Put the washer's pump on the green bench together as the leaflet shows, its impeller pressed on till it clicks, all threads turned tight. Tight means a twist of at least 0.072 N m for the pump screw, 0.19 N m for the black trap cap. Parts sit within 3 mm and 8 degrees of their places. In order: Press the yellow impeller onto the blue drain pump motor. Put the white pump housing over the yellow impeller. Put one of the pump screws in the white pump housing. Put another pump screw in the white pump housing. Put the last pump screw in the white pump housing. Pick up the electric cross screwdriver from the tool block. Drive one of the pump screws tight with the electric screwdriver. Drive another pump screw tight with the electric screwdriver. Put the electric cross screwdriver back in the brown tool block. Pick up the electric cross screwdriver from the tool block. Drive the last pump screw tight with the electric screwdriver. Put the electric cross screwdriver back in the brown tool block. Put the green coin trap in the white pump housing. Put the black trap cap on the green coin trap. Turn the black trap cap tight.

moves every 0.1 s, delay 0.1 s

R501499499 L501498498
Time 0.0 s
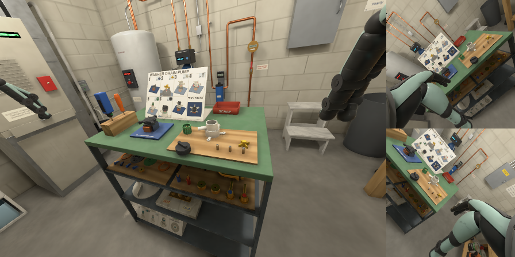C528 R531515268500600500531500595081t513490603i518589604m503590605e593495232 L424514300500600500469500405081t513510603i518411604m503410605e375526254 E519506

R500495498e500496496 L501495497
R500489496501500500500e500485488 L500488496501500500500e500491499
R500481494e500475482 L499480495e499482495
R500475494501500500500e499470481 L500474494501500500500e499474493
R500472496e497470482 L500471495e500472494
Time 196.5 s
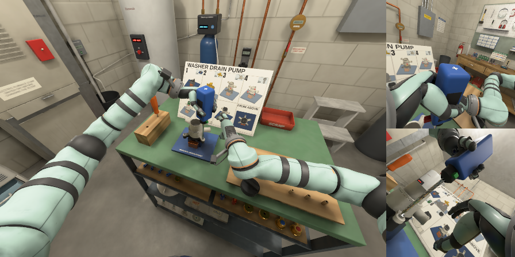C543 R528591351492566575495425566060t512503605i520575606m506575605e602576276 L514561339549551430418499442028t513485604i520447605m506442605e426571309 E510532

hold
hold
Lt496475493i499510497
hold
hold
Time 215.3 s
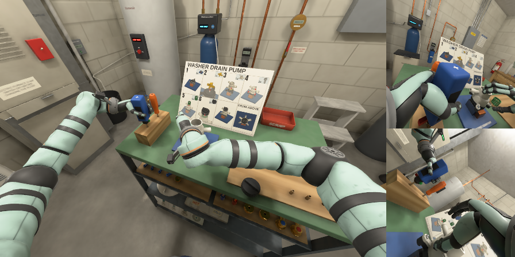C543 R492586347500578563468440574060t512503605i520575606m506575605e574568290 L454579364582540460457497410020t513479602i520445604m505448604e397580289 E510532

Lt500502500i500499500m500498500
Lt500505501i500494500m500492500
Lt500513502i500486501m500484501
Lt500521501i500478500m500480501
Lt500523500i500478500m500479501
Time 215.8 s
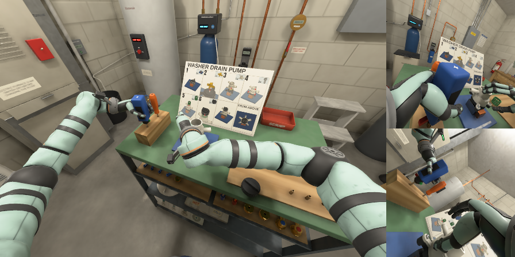C543 R492586347500578563468440574060t512503605i520575606m506575605e574568290 L454579364582540460457497410040t513488604i520435605m505437604e397579290 E510532

Lt500515500i500487500m500483501
Lt500506500i500493500
Lt500500501
hold
hold
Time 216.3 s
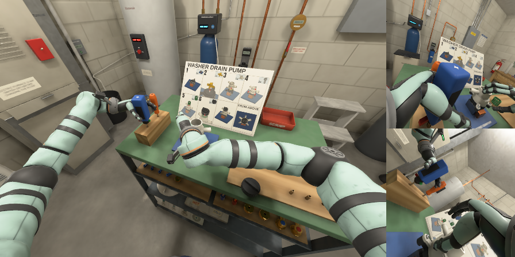C543 R492586347500578563468440574060t512503605i520575606m506575605e574568290 L454579364582540460457497410077t513506604i520416605m505417606e397579290 E510532

hold
Lt500499500
L501498499500499500500
L500498499502494503500
L499497500503489506500
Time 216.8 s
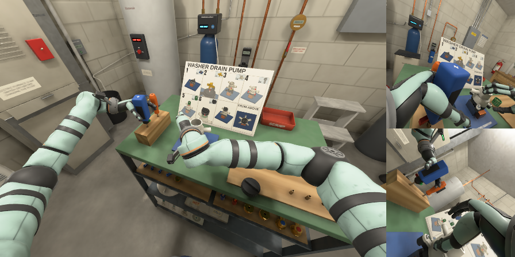C543 R492586347500578563468440574060t512503605i520575606m506575605e574568290 L454579364583542464461497408076t513505605i520416605m505416606e396580288 E510532

L498497500503487506500
L498497500503486506500
L498497501503486507500
L499497501503487506500
L500497500502492503500
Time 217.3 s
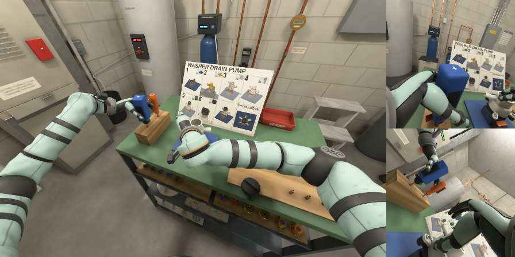C543 R492586347500578563468440574060t512503605i520575606m506575605e574568290 L452579366584554488486500401076t513505605i520416605m505416606e388577281 E510532

hold
hold
Lt500498500i500504500m500502500
Lt500496500i500506500m500504500
L501498498t500496500
Lt500496500i500505500m500504500
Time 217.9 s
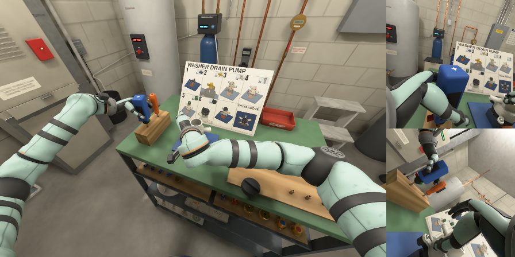C543 R492586347500578563468440574060t512503605i520575606m506575605e574568290 L452579366583554490488500401068t513501605i520422605m505419606e388577281 E510532

Lt500496500i500506500m500504500
Lt500496500i500506500m500504500
Lt500496500i500506500m500505500
Lt500496500i500505500m500505500
Lt500496500i500505500m500505500
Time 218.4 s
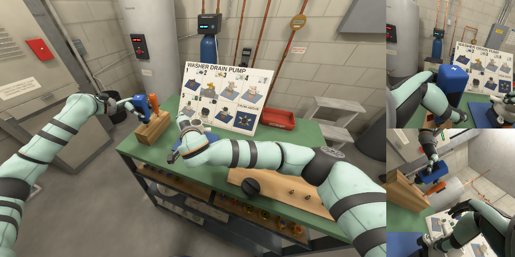C543 R492586347500578563468440574060t512503605i520575606m506575605e574568290 L452579366583554490488500401055t513496605i520430605m505426606e388577281 E510532

Lt500496500i500505500m500505500
Lt500496500i500505500m500505500
Lt500496500i500505500m500505500
Lt500496500i500505500m500506500
Lt500496500i500505500m500506500
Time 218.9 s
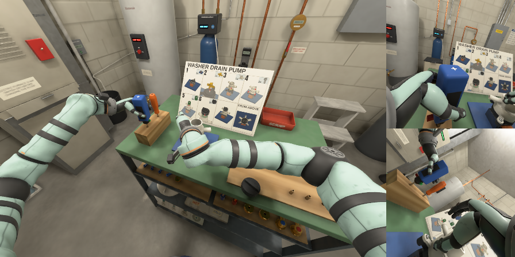C543 R492586347500578563468440574060t512503605i520575606m506575605e574568290 L452579366583554490488500401042t513490605i520437605m505433606e388577281 E510532

Lt500496500i500505500m500506500
Lt500496500i500505500m500503500
Lt500501500i500505500m500500499
Lt500495500i500502500m500504499
Lt501483497i499506498m500510497
Lt502472493i498511497m499514496
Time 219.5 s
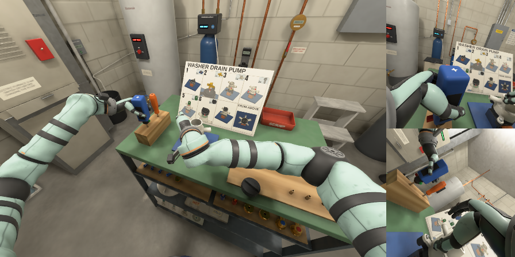C543 R492586347500578563468440574060t512503605i520575606m506575605e574568290 L452579366584554490488500401036t513488605i520442606m505437605e388577281 E510532

Lt503470491i498513496m499515495
L501495499t502470491i499514496m499518494
L501490498i499514496
L500482498
L500475498i498512496
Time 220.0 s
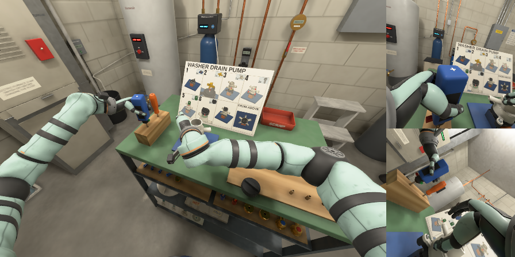C543 R492586347500578563468440574060t512503605i520575606m506575605e574568290 L452577366584554490488500401030t513484604i520445605m505439605e387575281 E510532

L500467498
L501462498501500501500
L501467498
L500475498
L500485499
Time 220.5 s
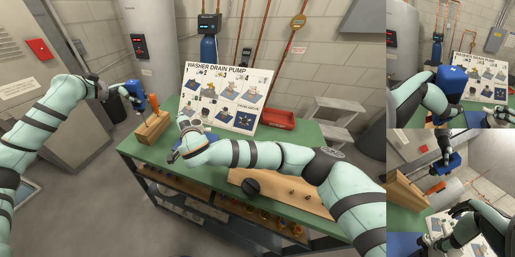C543 R492586347500578563468440574060t512503605i520575606m506575605e574568290 L452561366583554490488500401030t513484604i519445604m505439605e386566284 E510532

hold
hold
hold
R514495499500499501500 L511488498500501500500
R529492500500498503500 L522479498500503500500
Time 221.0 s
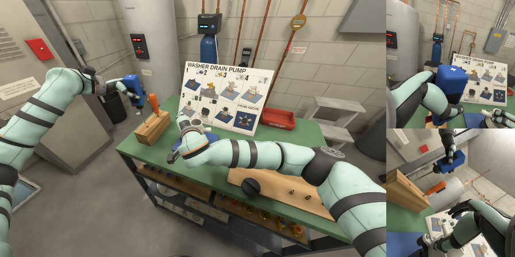C543 R494585347499578563468440574060t512503605i520575606m506575605e577568289 L454557366583554490488500401030t513484604i519445604m505439605e388565285 E510532

R542490501500496504500e544490489 L534474497500504500500
R549488504500495505500e550485485 L542471497500505500500
R550490513500495505500e547485482 L546473498500506500500
R546494522500495505500e538487482 L548479498500506499500
R536501532500495505500e523492487 L550486497500505499500
